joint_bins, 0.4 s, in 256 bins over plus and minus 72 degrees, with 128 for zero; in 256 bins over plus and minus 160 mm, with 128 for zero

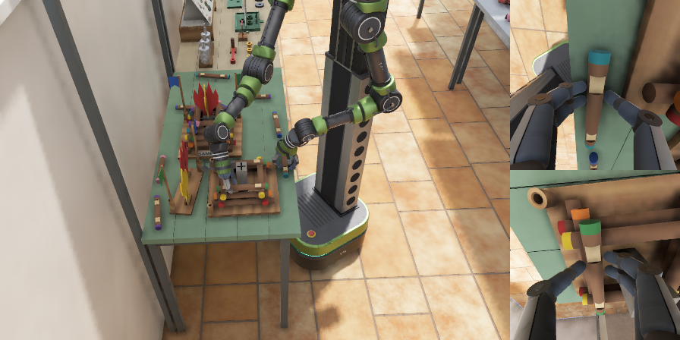R joints -30 39 44 31 -56 142, 603 153 921, -16 5 -99, -49 -87 3, 26, tips 0 -22 145, 12 21 147, -12 21 147. L joints -17 -29 111 21 -44 157, 310 109 839, -3 -11 -99, 86 -52 3, 24, tips 0 21 145, 12 -21 146, -12 -19 147. Torso joints 748. Base. Camera 1108 1252 2203, -35 -62 -71, -85 52 -4

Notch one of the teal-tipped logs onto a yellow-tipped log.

128 123 159 121 105 142 60 128 126 128 128 129 128 128 129 128 128 128 128 128 128 128 15 128 125 127 128 131 127 128 131 127 128 128 128 128
